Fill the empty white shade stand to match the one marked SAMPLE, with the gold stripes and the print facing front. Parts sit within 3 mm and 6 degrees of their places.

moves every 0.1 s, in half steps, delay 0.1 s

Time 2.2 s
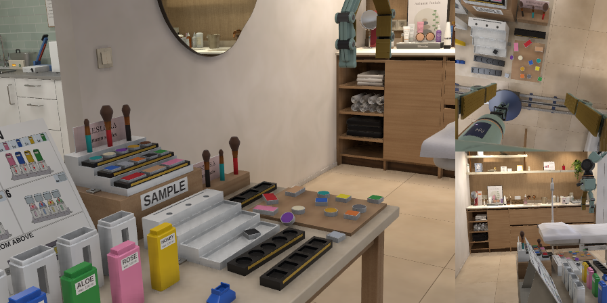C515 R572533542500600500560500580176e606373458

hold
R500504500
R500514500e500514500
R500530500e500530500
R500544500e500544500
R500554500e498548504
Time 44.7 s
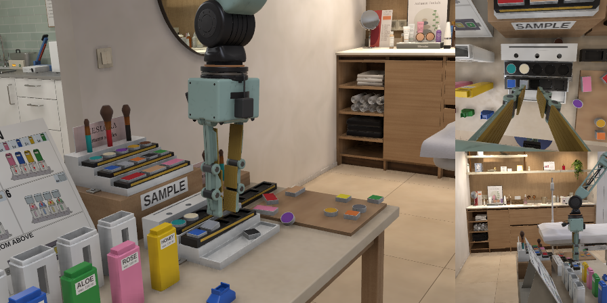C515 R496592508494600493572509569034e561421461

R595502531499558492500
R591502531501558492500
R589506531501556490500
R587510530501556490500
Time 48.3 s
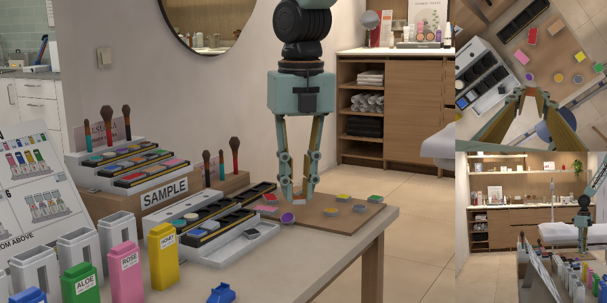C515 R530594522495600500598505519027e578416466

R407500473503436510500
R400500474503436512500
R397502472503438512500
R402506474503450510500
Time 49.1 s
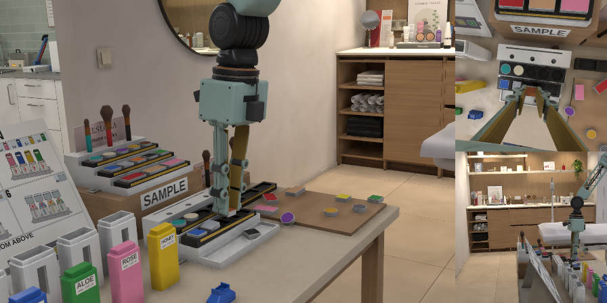C515 R494595512489599498559509580027e561422462

hold
hold
hold
R500508500
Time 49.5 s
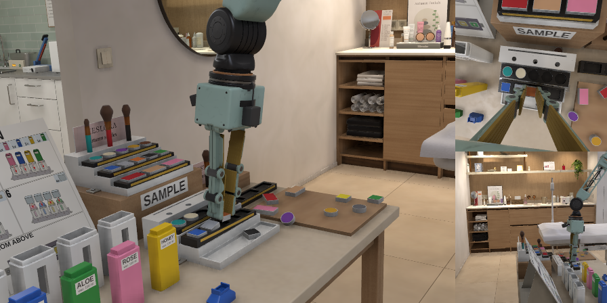C515 R492597512487599497559510580027e560422463

R500514500
R500514500
R500508500
R504510500
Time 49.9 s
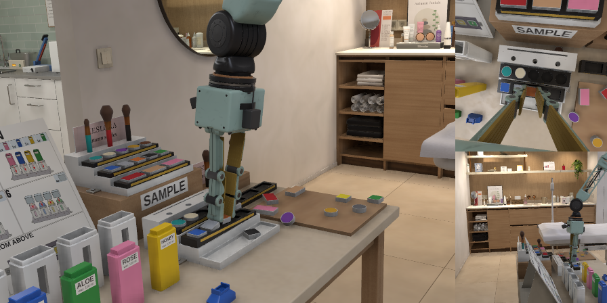C515 R492598512487599497559510580027e559423464

R506510501498500500500
R502514502493498493500
R498518502489498487510
R496518502491500487507
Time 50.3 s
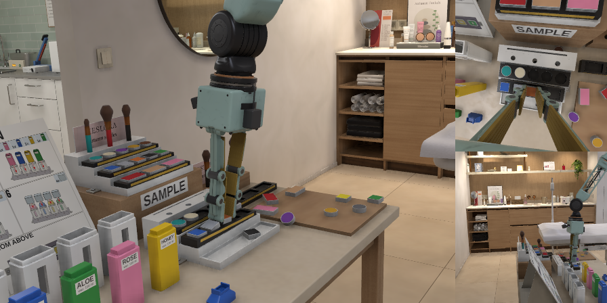C515 R493598512488599496559511580027e559424465

hold
hold
hold
hold
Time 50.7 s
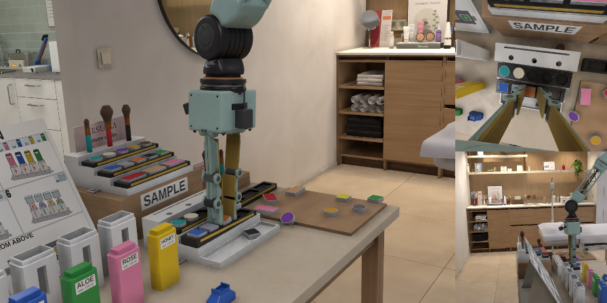C515 R492600512494599492559510580034e555427467

hold
hold
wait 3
R500502500500502502500
R500498498500504502482
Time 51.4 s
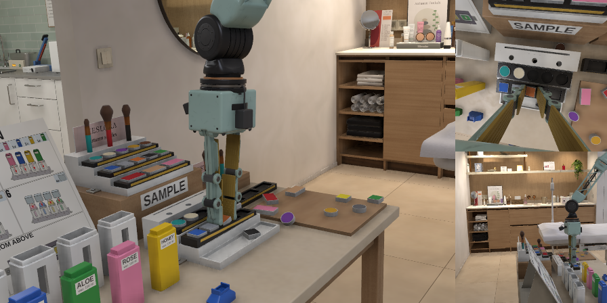C515 R492600512494600492559510580034e555427467

hold
R500498500
hold
hold
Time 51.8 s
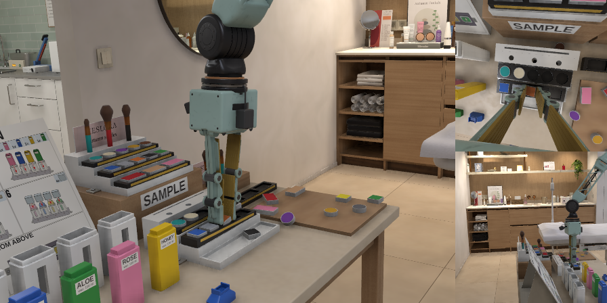C515 R492599512493599492561510579027e556426466

hold
hold
hold
R498502500502500502500
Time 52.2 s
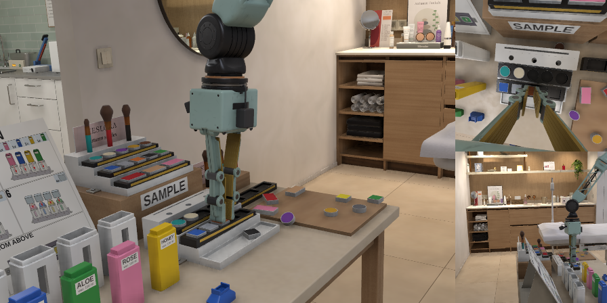C515 R492599512493599492561511579016e556426467

R500500500
hold
hold
hold
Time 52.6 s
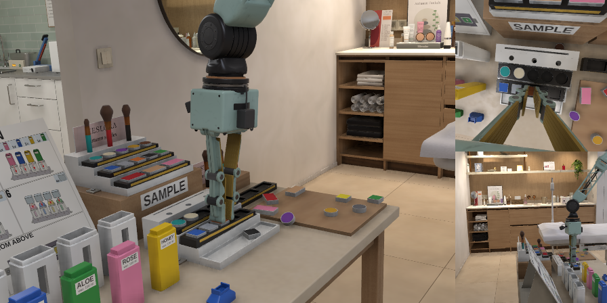C515 R492599512492599493560511579016e557426466

hold
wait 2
R498498500
R496480496
R489456487
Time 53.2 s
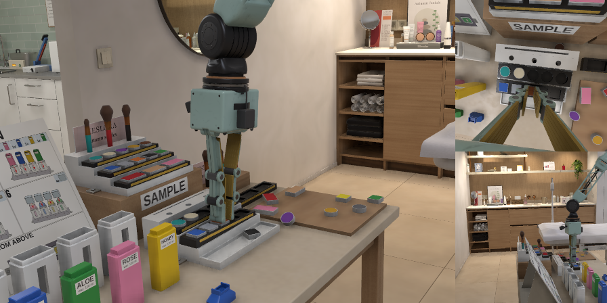C515 R492599512492599493561511579016e557426466

R477422469502500498500
R461402451505498495484
R455392438505498493500
R449400434505498493500
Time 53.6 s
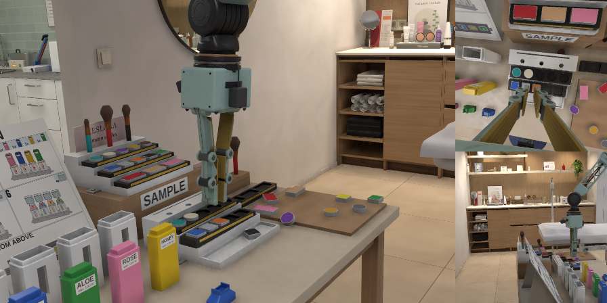C515 R488585506493600494560509579016e560420457

R444426427505498493500
R441464421505498493500
R455534440503498494500
R474596467500498496500
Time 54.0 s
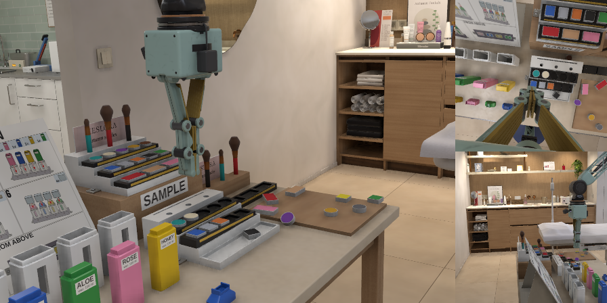C515 R477569492498600500560502580000e560415443

R489634491
R498634496
R502608500
R502580500
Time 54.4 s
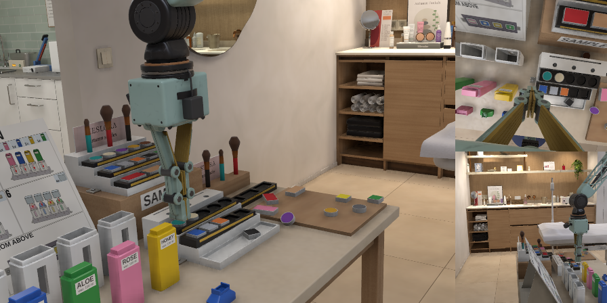C515 R474592487501600500559499581000e546424447

R502542500
R502520500
hold
R500502500
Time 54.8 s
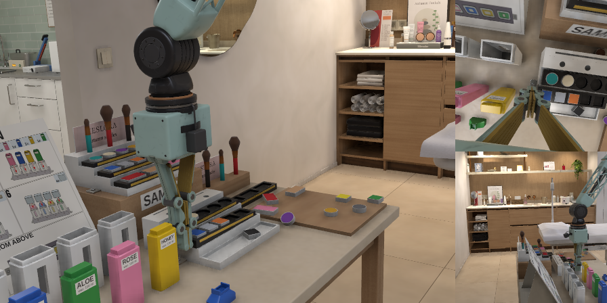C515 R474603487500600500559500581000e541429450

hold
hold
R502500502
R504500504
R503500506
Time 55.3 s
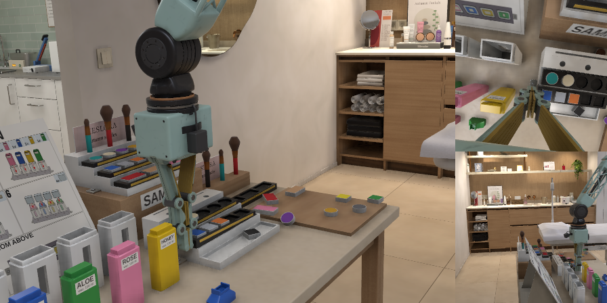C515 R474603487500600500559500581000e541428450

R503500506
R504500504
R504502504
hold
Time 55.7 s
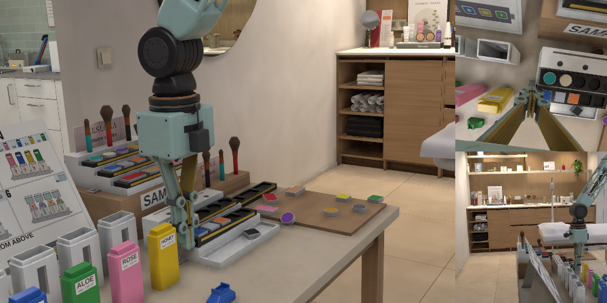C515 R475603489500600500559500581000e541428451

R502500502
R502498502
hold
hold
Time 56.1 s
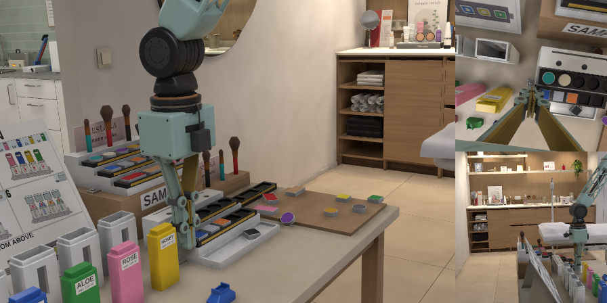C515 R475603489500600500559500581000e542428451

hold
R498480498
R502460498502498498500
R528448517507480493500
R556458539512460487540
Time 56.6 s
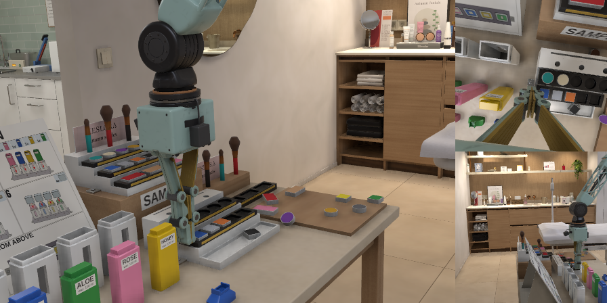C515 R475599489500600500559500581000e544426450

R569474550514448484540
R569486548514446480540
R563498548515446476537
R561500545513446473500
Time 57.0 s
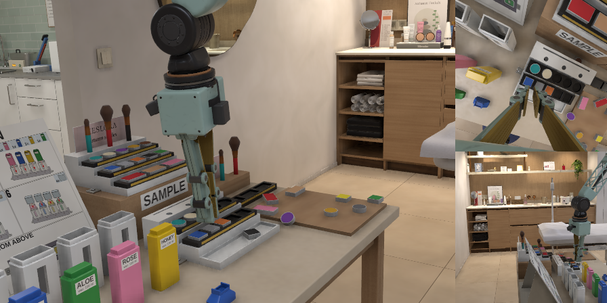C515 R487593498507599510529489595019e550422448

R559500543513446473500
R559502545511446471500
R559504543512448469500
R557508545510448469500
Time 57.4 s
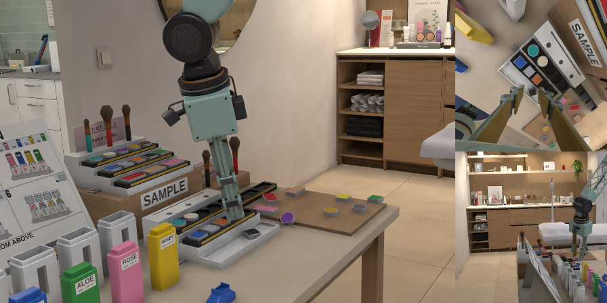C515 R499593507517596522489480597042e550422448

R559510545508448467500
R563514548506450464500
R565524550506452462500
R567532550506454464500
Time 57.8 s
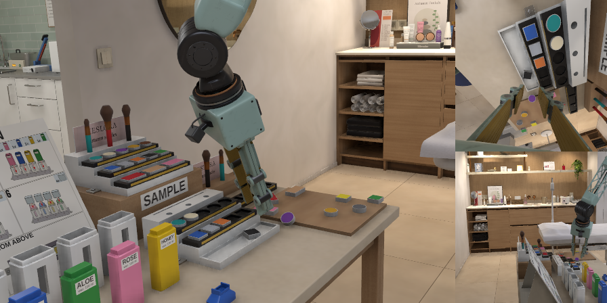C515 R511595516527590533451483586042e549423450

R555542545505468474500
R540540533504482484500
R522530521
R509514509
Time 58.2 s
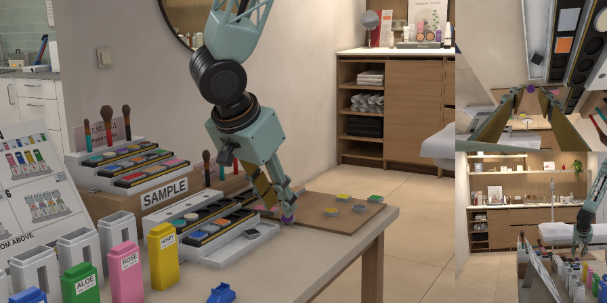C515 R522602525533585542430492571042e545429456

hold
R500504500
hold
hold
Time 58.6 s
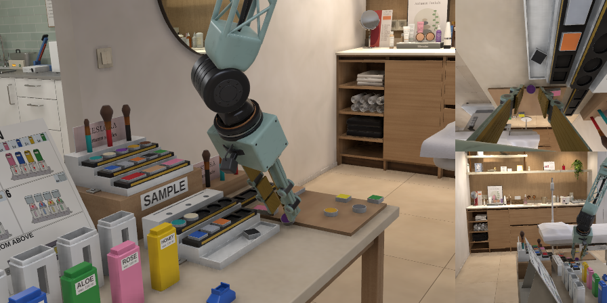C515 R523604526534584543430492571042e543430458

R505514507502500498500
R511526511504498498500
R511528511
R507514507504500500476
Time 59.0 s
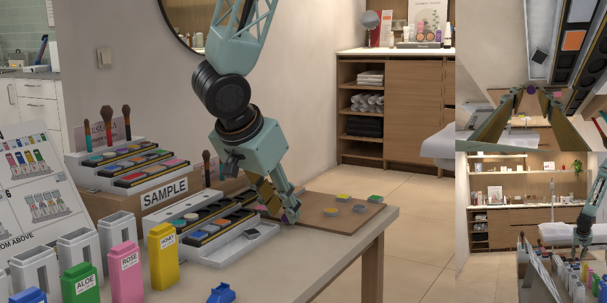C515 R524607527534583544429492570042e541432459

hold
R502502502
hold
R500500500
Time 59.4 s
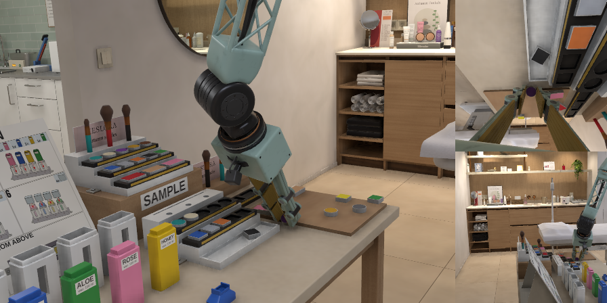C515 R525608528534582546429490570028e540433460

hold
R498498500
R498484500500504504500
R492468499499510510500
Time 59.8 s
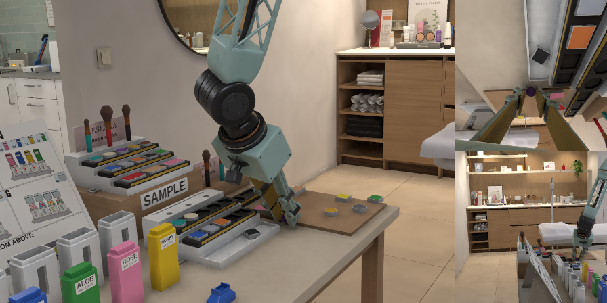C515 R525608528534582546429490570028e540433460

R478456495497522522500
R465454492496534532500
R457460491494542536500
R455470491492544537500
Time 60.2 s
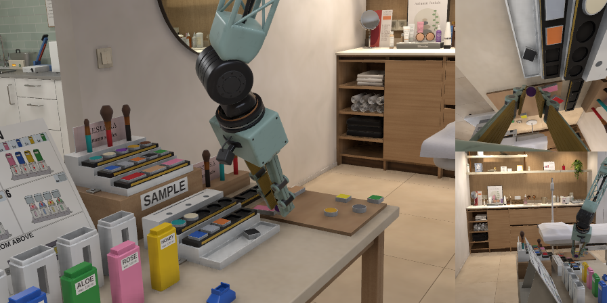C515 R521601527529587541442482580028e548427457

R453480490490546537500
R453480490490546535500
R453484492488548535500
R453486490486548533500
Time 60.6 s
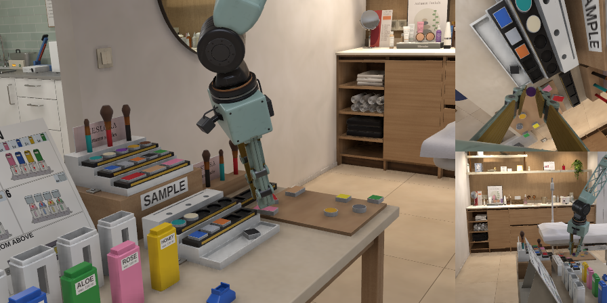C515 R512595525518594529476476594028e555423457

R455488491484548532500
R453488490482548530500
R451488490481550528500
R449490490479550528500
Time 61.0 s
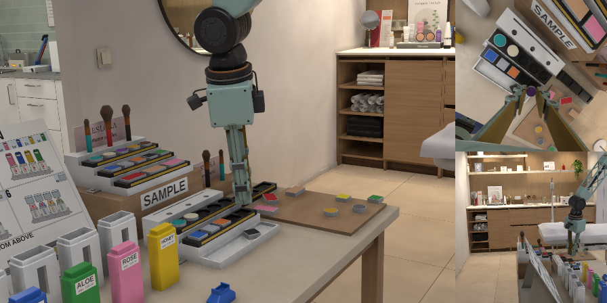C515 R502592523506599516514484598028e559421459

R445490489479548526500
R441492489479548524500
R441498487480540518500
R447504490484528514500
